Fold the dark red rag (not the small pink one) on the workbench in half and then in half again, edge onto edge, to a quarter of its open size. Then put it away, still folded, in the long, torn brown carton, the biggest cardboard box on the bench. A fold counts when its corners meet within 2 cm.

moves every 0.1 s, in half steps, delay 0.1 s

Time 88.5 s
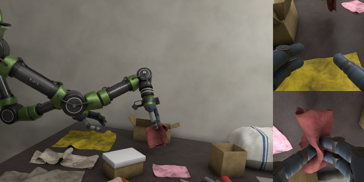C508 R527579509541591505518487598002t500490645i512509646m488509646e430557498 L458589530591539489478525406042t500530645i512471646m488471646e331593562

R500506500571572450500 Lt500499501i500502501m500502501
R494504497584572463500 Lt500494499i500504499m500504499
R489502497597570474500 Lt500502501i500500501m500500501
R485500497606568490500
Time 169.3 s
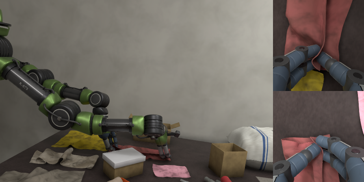C508 R539607498536587532490538408000t500495646i512505648m488507648e431562469 L478608505538587531490538408000t500505647i512494647m488493648e378538535

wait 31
R497496495 L495496498
R498498492t500511495 L493496495
R498498492t500505496i500495496m500496497 Lt500494496i500503498m500506497
R497498495t500495498i500504498m500503498 L494498497t500504498i500496499m500497498
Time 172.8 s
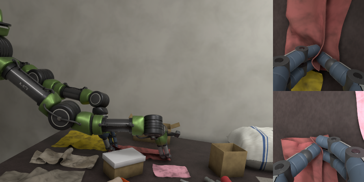C508 R539607497536587532490538408000t500495646i512505648m488507648e431562469 L478607505538587531490538408000t500505647i512494647m488493648e378538535

Rt500488499i500511499m500509499 Lt500511499i500491500m500492499
R497496499t500487500i500511499m500510499 Lt500512499i500489500m500490499
Ri500509500m500508501
Rt500496500i500504500 Lt500504500i500496500m500496500
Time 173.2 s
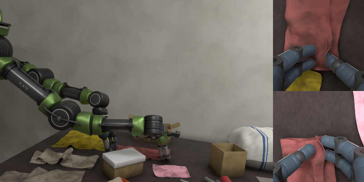C508 R539607496536587532490538408013t500484645i512514646m488514646e431562468 L478608504538587531490538408012t500515645i512486647m488486647e379537534

Rm500501500
R497496499498500501500t500498500i500502500m500503500 L494498501497500499500t500503501i500498500m500498500
R498498496485500501500 L494498497487500501500t500504501
R498496492470500503500t500497500i500504500m500504500 L492498490476500502500t500506501i500496500m500496500
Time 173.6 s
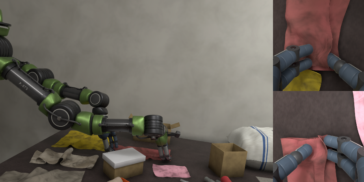C508 R539607496536588532490538408018t500482645i512517646m488517646e431562468 L478607504538587531490537408017t500517645i512483647m488483647e378537534

R497498490458500503500m500504500 L491498484467500502500t500507501
R498498488456500503500t500497500i500503500m500505500 L491498480464500501500t500507500i500497500m500497500
R498498483456500503500i500502500m500503500 L493496474469500501500t500506500m500498500
R499494482460500502500t500497500i500503500m500503500 L493496470474500503500t500506500i500497500m500497500
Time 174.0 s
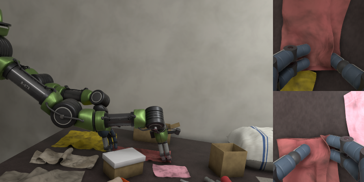C508 R539607494534593512490516402025t500479645i512520646m488521646e432561472 L477608501536592515489520403026t500523646i512480647m488480647e377544538

R498488483465500503500 L491490471478500501500t500502500
R498480488473500501500t500496500i500504500m500504500 L487484477479500500500t500501500i500496500m500496500
R495462491 L482474492482502496500
R493446495496500500500t500496500i500505500m500504500 L477464504484502495500t500503500i500495500m500495500
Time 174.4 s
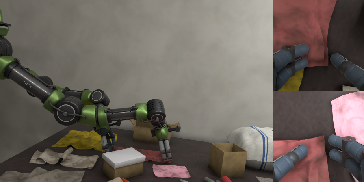C508 R539606491532595494489497401031t500475645i512523647m488524646e433559475 L476606496535594503489507401033t500527646i512477647m488477647e376547539

R485430506502500499500t500496500i500505500m500504500 L468456520486500492500i500495500m500495500
R478420514504500500500t500496500i500505500m500504500 L460452531488500491500t500503500
R471416525505500497500t500494500i500505500m500505500 L451448543490500490500t500505500i500495500m500495500
R467412532505500497500t500496500i500504500 L446446548490500490500t500503500
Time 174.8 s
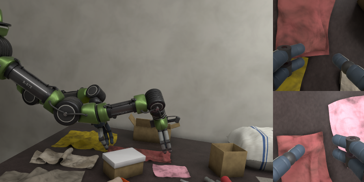C508 R537595492532594494489497401041t500471645i512529647m488528646e433559475 L471599499539592495489499401041t500530646i512472647m488472647e370560544

R465412535t500494500i500506500m500507500 L444446551490500490500t500506500i500493500m500493500
R465416535504500498500m500505500 L447450549492500489500i500495500
R473440526 L462464535493500492500t500504500m500496500
R484466513t500498500 L478480519
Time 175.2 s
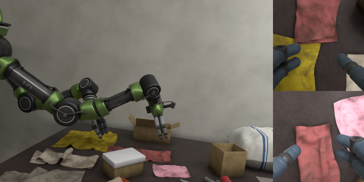C508 R532580498534594496489500401053t500465645i512534647m488534646e432561478 L462591508545589490489494401053t500535646i512466647m488466647e361571550

hold
hold
hold
hold
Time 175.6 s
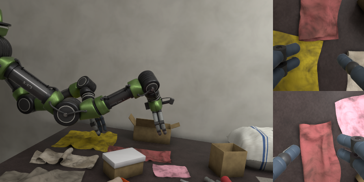C508 R531578499534594497489500401054t500464645i512535647m488535646e432561478 L461589509546588489489493401054t500536646i512465647m488465647e359574551

hold
L498498501
L502500499
hold
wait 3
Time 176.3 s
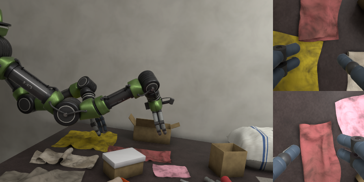C508 R531578499534594497489500401054t500464645i512535647m488535646e432561478 L461589509546588489489493401054t500536646i512465647m488465647e360573551

R488492502481472474500 L474494532504502495500
R479488503460446449500 L452490563507506492500
R471484505444422431500 L432488588510508490500
R468480504437416427500 L426486593512508489500
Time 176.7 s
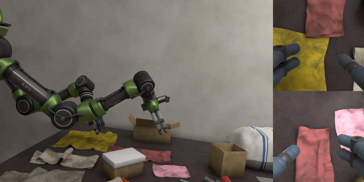C508 R530577499550586492506487401055t500464645i512535647m488535646e428565479 L457589515548587490487496401054t500536646i512465647m488465647e357576553

R470482503435412431500 L426486593512508489500
R471484502434410434500 L428488592513508491500
R475486500433408436500 L428488594513508491500
R474486498431406440500 L427488595513508491500
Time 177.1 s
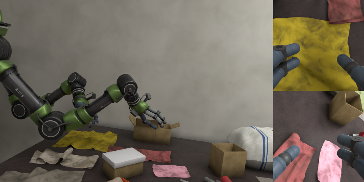C508 R526574499582557498538443427055t500464645i512535647m488535646e416577480 L446586531553584493482503402054t500536646i512465647m488465647e348584560

R476486497430404443500 L427488595513508491500
R477484499428404448500 L427488595512508489500
R477486499426402452500 L426488593512508489500
R479488500426402456500 L430488589513508491500
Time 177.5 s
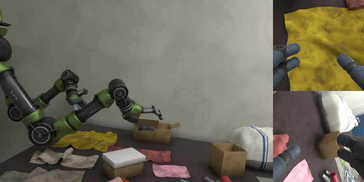C508 R523571500589535528541410482055t500464645i512535647m488535646e409584477 L435584547559581496478511403055t500536646i512465647m488465647e339590566

R479490500423400460500 L451490564
R481488499422400463500 L473494533505502497500
R479490500422400465500
R481490499420400471500
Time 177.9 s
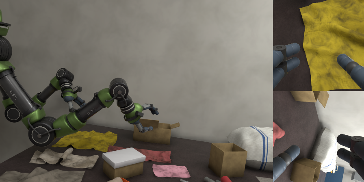C508 R519569500571537560513409540055t500464645i512535647m488535646e410582474 L427583557562579498475517405055t500536646i512465647m488465647e332593570

R480490502419400476500 L498498501
R481490503418400479500
R482492508416400484500
R480494509415400487500
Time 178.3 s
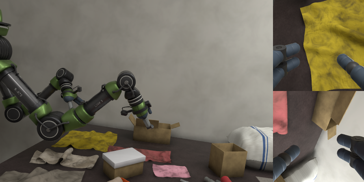C508 R516569501538561569468438572055t500464645i512535647m488535646e418576474 L427583557562579498476517405055t500536646i512465647m488465647e332593570

R480496509413402491500
R480498509413402495500
R481498511412404498500
R479500512411404503500
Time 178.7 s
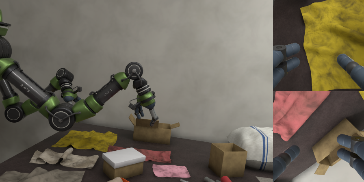C508 R512569502507590543426475563055t500463645i512535647m488535646e426568480 L427583557562579498476517405055t500536646i512465647m488465647e332593570

R477502513410406506500
R477504513413412511500
R484502509437436510500
hold
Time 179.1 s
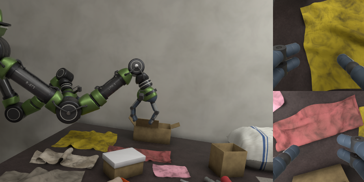C508 R509571503491599493403493523055t500463645i512535647m488535646e428563492 L427583557562579498476517405055t500536646i512465647m488465647e332593570

hold
hold
hold
hold
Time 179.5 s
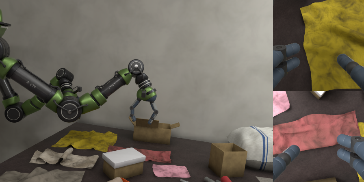C508 R508571503490598483401493515055t500463645i512535647m488535646e428562495 L427583557562579498476517405055t500536646i512465647m488465647e332593570

R497538499509496495500
R499580498518492492500
R500614496524488489500
R501620497526488488500
R499614498522490490500
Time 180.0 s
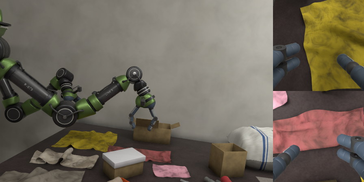C508 R509581503494599490401495511055t500463645i512535647m488535646e423569491 L427583557562579498476517405055t500536646i512465647m488465647e332593570

R498606501517492493500
R498596501
R498586501
R498566501
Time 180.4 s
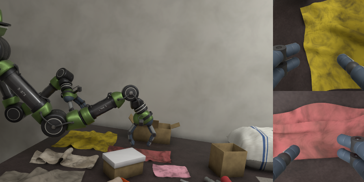C508 R509600503499600500400499505055t500463645i512535647m488535646e415578487 L427583557562579498476517405055t500536646i512465647m488465647e332593570

R497544499
R497522499
hold
hold
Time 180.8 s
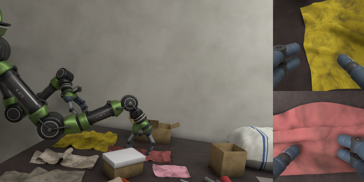C508 R509609503499600500400499505054t500464645i512535647m488535646e412580486 L427583557562579498476517405055t500536646i512465647m488465647e332593570

hold
Rt500504500i500496500m500496500
Rt500505500i500495500m500495500
hold
Rt500505500i500495500m500495500
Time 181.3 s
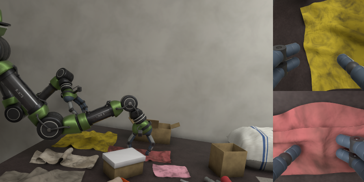C508 R509609503500600500400500505049t500466645i512533646m488532646e412580486 L427583557562579498476517405055t500536646i512465647m488465647e332593570

Rt500505500i500495500m500495500
hold
Rt500505500i500495500m500495500
Ri500495500m500496500
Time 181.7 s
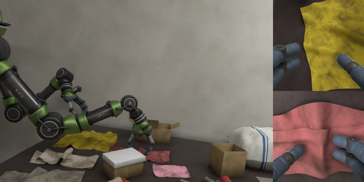C508 R509609503500600500400500505041t500470645i512528646m488528646e412580486 L427583557562579498476517405055t500536646i512465647m488465647e332593570

Rt500504500m500496500
Rt500504500i500496500m500496500
Rt500504500i500496500m500496500
Rt500504500i500496500m500496500
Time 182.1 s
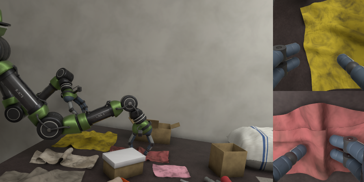C508 R509609503500600500400500505032t500474645i512524646m488524646e412580486 L427583557562579498476517405055t500536646i512465647m488465647e332593570

Rt500504500i500496500m500496500
Rt500504500i500496500m500496500
Rt500504500i500496500m500496500
Rt500504500i500496500m500496500
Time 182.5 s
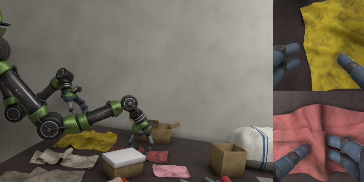C508 R509609503500600500400500505024t500479645i512520646m488520646e412580486 L427583557562579498476517405055t500536646i512465647m488465647e332593570

Rt500504500i500496500m500496500
Ri500496500m500496500
Rt500504500i500496500m500496500
Ri500496501m500496501
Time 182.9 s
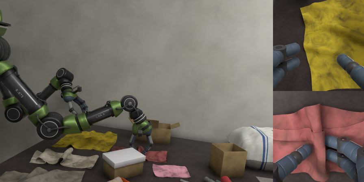C508 R509609503500600500400500505016t500482645i512515646m488515646e412580486 L427583557562579498476517405055t500536646i512465647m488465647e332593570

Rt500503501i500496501m500496501
Rt500503500i500496500m500496500
Rt500504501
Rt500504499i500496499m500496499
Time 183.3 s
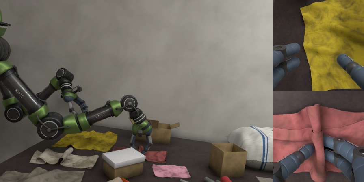C508 R509609503500600500400500505008t500486645i512511647m488511647e412580486 L427583557562579498476517405055t500536646i512465647m488465647e332593570

Rt500511495i500491496m500491496
Rt500516492i500486494m500486494
Rt500511495i500491496m500490496
Rt500508497i500494498m500493498
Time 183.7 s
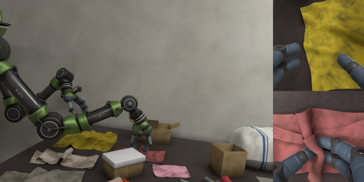C508 R509609503500600500400499505000t500491643i512506645m488506645e412580486 L427583557562579498476517405055t500536646i512465647m488465647e332593570

Rt500507497m500494498
Rt500506498i500495499m500495499
R498500501t500505498i500496499m500496499
Rt500504499i500497499
Rt500504499m500497499
R498492501t500502499i500498499m500498499
R498478501t500502500i500499500m500499500
R499458503501502497500t500501500
R503436505501502493500
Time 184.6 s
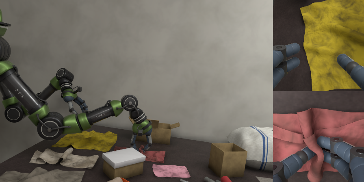C508 R509608503499600500400499505000t500490644i512507646m488507646e412580486 L427583557562579498476517405055t500536646i512465647m488465647e332593570

R507420508500502491500t500501500i500499500m500499500
R510408510499504489500t500500501
R518406513499504487500i500500501
R527410512499504485500
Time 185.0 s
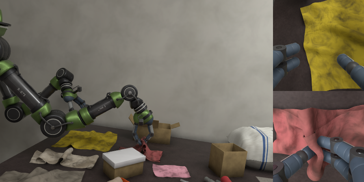C508 R511595504504600500400504507000t500490645i512507646m488507646e415578487 L427583557562579498476517405055t500536646i512465647m488465647e332593570

R540418510499504485500
R551426511499506485500
R559440508500504484500i500499499
R566460505499504482500
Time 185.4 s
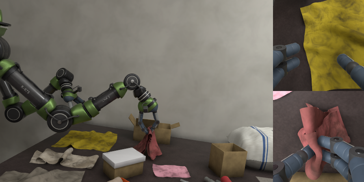C508 R519582505513599499401513510000t500490646i512507647m488507646e420572490 L427583557562579498476517405055t500536646i512465647m488465647e332593570

R571480500498502480500
R573494496497500479500i500499500
R562500496499500482500
R538502498
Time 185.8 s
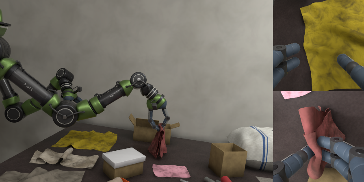C508 R531578505523597498403524510000t500490646i512507646m488507646e425567490 L427583557562579498476517405055t500536646i512465647m488465647e332593570

hold
hold
hold
hold
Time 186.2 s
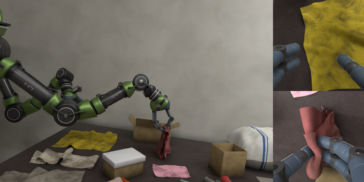C508 R535579505527596498404527510000t500490646i512507647m488507646e426566490 L427583557562579498476517405055t500536646i512465647m488465647e332593570

hold
hold
hold
hold
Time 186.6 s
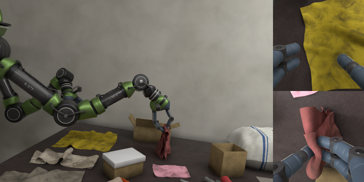C508 R535579505527596498404527510000t500490646i512507647m488507646e426566490 L427583557562579498476517405055t500536646i512465647m488465647e332593570

hold
R485510501
R471524502
R461536503
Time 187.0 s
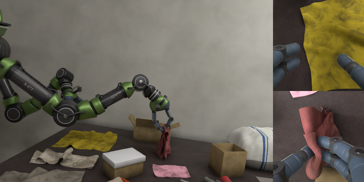C508 R534580505527596498404527510000t500490646i512507647m488507646e426566490 L427583557562579498476517405055t500536646i512465647m488465647e332593570

R455538504
R447536504
R443536504
R441534505
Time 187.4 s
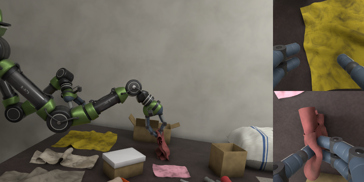C508 R526586506527596498404527510000t500490646i512507647m488507646e419573490 L427583557562579498476517405055t500536646i512465647m488465647e332593570

R439534506
R441534505
R443536504
R447536504
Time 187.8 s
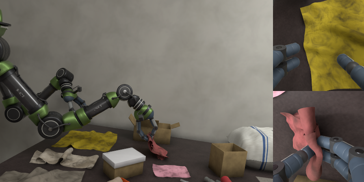C508 R517593507527596498404527510000t500490646i512507647m488507646e411581489 L427583557562579498476517405055t500536646i512465647m488465647e332593570

R448536506
R453534505
R455534504
R458534503499500503500
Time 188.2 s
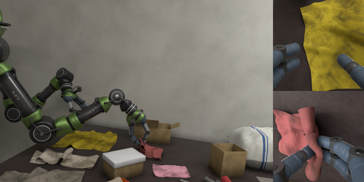C508 R508599508527596498404527510000t500490646i512507647m488507646e403586488 L427583557562579498476517405055t500536646i512465647m488465647e332593570

R461534503
R462530502
R465530503
R476520502501500502500
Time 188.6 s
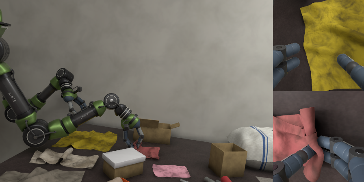C508 R502605508526597498404526510000t500490646i512507647m488507646e396590487 L427583557562579498476517405055t500536646i512465647m488465647e332593570

hold
hold
hold
R497498499
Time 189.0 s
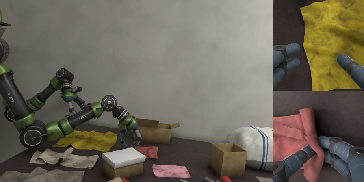C508 R500607509525597498404525510000t500490646i512507647m488507646e394591486 L427583557562579498476517405055t500536646i512465647m488465647e332593570

hold
Rt500499500i500501500m500501501
Rt500495500i500506500m500506501
Rt500491500i500511500m500511500
Rt500490500i500512500m500512500
Rt500493500
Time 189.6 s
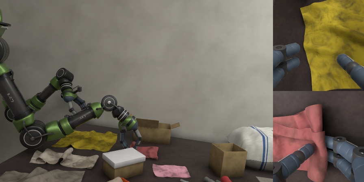C508 R500607509525597498404525510012t500484646i512513647m488513647e394591486 L427583557562579498476517405055t500536646i512465647m488465647e332593570

hold
hold
hold
R492494502499500503500t500495500i500505500m500505500
R480488502501500506500i500505500
